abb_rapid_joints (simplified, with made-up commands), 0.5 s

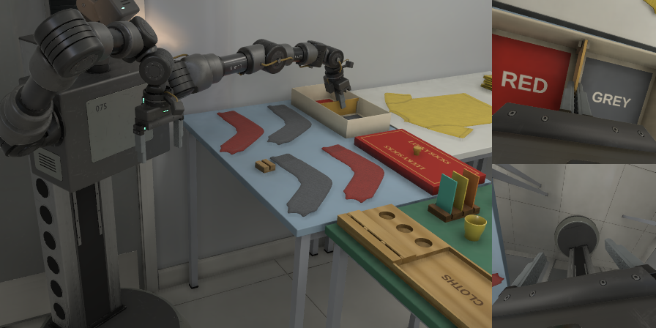R joints 133 8 -85 126 -69 40 -143, 314 -37 227, 0 0 -100, 0 -100 0, 110. L joints 122 77 146 21 13 55 -2, 240 995 48, 15 31 -94, 91 -42 0, 3. Torso joints 593. Base. Camera 1282 -943 822, -55 71 -43, 78 62 3
T_ROB_R: MoveAbsJ [132.9,8.5,-85.4,126.3,-69.4,39.5,-142.9], v10, fine, tool0;
T_ROB_R: g_MoveTo 110.0;
T_ROB_L: MoveAbsJ [122.4,77.3,145.8,21.3,13.0,55.3,-2.3], v10, fine, tool0;
T_ROB_L: g_MoveTo 3.2;
Set_torso [593.1];
Set_base [0.0,0.0,0.0];

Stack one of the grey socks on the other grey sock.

T_ROB_L: MoveAbsJ [122.9,77.3,144.8,21.9,13.5,54.8,-1.9], v10, fine, tool0;
T_ROB_L: g_MoveTo 27.1;
Set_base [-0.3,0.0,0.0];
